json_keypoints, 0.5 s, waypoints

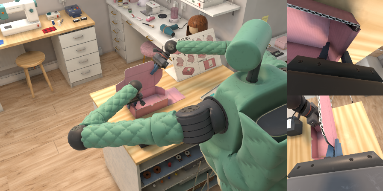R 833 10 197, 1 71 -71, 100 2 3, 3. L 765 203 45, 33 1 -94, -3 100 0, 35. Base. Camera -520 751 1251, 70 -35 -63, -48 -88 -4
{"right": {"points": [831.4, -74.8, 281.7, 821.6, 9.8, 196.5, 844.2, 10.2, 197.3]}, "left": {"points": [724.8, 201.8, 157.7, 764.0, 230.5, 44.6, 765.4, 175.6, 44.5]}, "base": [0.0, 0.0, 0.000]}

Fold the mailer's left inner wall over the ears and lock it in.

{"right": {"points": [833.3, -74.3, 279.8, 822.6, 9.9, 194.3, 842.6, 10.5, 194.8]}, "left": {"points": [735.0, 213.2, 144.6, 787.1, 232.5, 36.8, 788.1, 196.4, 36.8]}}
